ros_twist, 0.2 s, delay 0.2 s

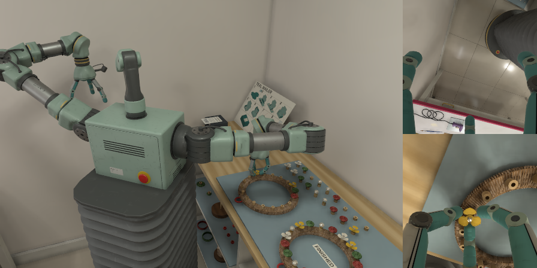R 398 -357 878, 0 0 -100, -79 -61 0, 25, tips 0 -21 146, 18 10 146, -18 10 146. L 264 399 1198, 0 0 -100, 0 -100 0, 142, tips 0 82 147, 71 -41 147, -71 -41 147. Base. Camera -695 -488 1657, 83 30 -48, 34 -94 -1

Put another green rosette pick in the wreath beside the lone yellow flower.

right_twist: {linear: {x: 0.009, y: -0.017, z: 0.054}, angular: {x: -0.01, y: -0.02, z: 0.02}}
right_gripper: {position: 0.036}
right_thumb: {thumb_x: 0.000, thumb_y: -0.026, thumb_z: 0.000}
right_index: {index_x: 0.019, index_y: 0.013, index_z: 0.000}
right_middle: {middle_x: -0.021, middle_y: 0.016, middle_z: 0.000}
left_twist: {linear: {x: 0.000, y: 0.000, z: 0.000}, angular: {x: 0.00, y: 0.00, z: 0.00}}
left_gripper: {position: 0.142}
left_thumb: {thumb_x: 0.000, thumb_y: 0.000, thumb_z: 0.000}
left_index: {index_x: 0.000, index_y: 0.000, index_z: 0.000}
left_middle: {middle_x: 0.000, middle_y: 0.000, middle_z: 0.000}
cmd_vel: {linear: {x: 0.000, y: 0.000}, angular: {z: 0.00}}
